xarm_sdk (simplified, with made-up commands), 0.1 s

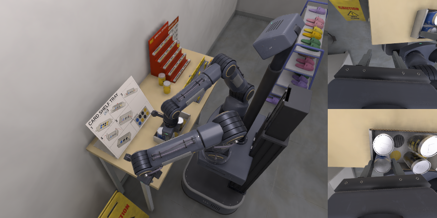R 294 246 894, 0 1 -100, 12 -99 -1, 53. L 250 475 959, -1 -26 -97, -6 -96 26, 60. Base. Camera 35 755 1851, 31 -53 -79, -88 -48 -2
right.set_servo_cartesian([294.4, 246.1, 893.7, -179.7, 0.0, 6.9])
right.set_gripper_position(407)
left.set_servo_cartesian([249.9, 474.8, 958.5, 165.0, -0.2, -3.8])
left.set_gripper_position(466)
base.move(0.0, 0.0, 0.0)

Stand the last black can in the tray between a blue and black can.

right.set_servo_cartesian([295.2, 246.1, 909.0, -179.7, 0.0, 6.9])
right.set_gripper_position(461)
left.set_servo_cartesian([249.9, 475.0, 958.5, 165.0, -0.2, -3.8])
base.move(-0.1, 0.2, 0.0)
